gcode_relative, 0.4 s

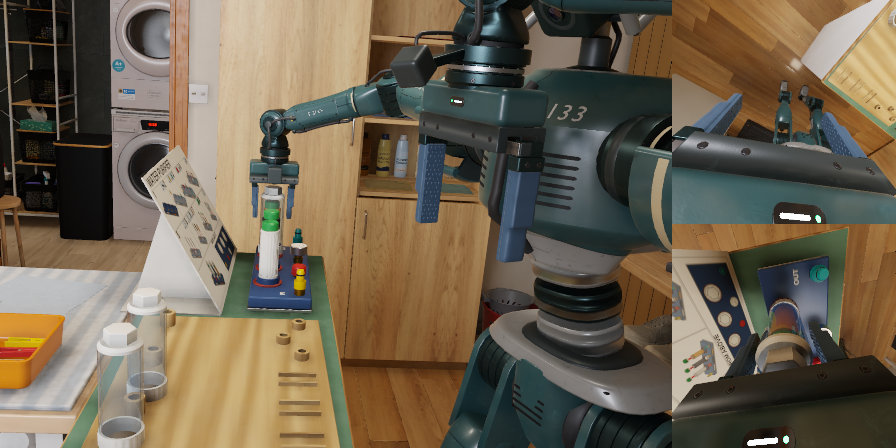R 176 -755 138, 0 -1 -100, -95 31 0, 67. L 362 207 374, 0 0 -100, 0 -100 0, 110. Base. Camera 713 658 515, -43 -87 -25, -90 43 7

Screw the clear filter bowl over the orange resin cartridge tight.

T1 G91 G1 X0.5 Y0.7 Z0.2 A0.2 B0.3 C38.2 S53.2
